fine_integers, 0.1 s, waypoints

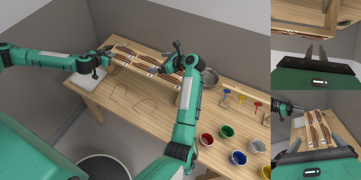R 714 -66 250, 12 84 -52, 99 -13 2, 110. L 673 198 217, 91 -1 -42, 2 100 2, 22. Camera 183 -281 871, 45 30 -84, 52 -86 -3
71429,-6645,24989,-17203,-15284,-9864,11000,67292,19761,21715,338,20027,84,2200

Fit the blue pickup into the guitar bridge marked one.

71390,-6706,25017,-17211,-15285,-9864,11000,72372,20625,21638,1540,21219,-947,2200
